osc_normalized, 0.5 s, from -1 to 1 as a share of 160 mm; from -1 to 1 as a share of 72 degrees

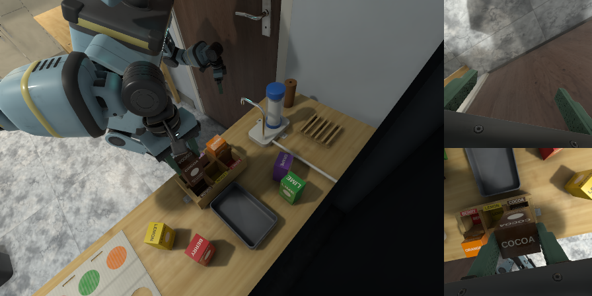R 269 -481 989, 5 -7 -100, -75 -66 1, 50. L 319 252 632, 0 0 -100, 0 100 0, 110. Base. Camera 412 -752 1399, -11 58 -81, 99 -3 -15

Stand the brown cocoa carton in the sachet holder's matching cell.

[-0.007, 0.008, -0.117, 0.000, 0.000, 0.000, 0.13, 0.000, 0.000, 0.000, 0.000, 0.000, 0.000, -1.00, 0.000, 0.000, 0.000]
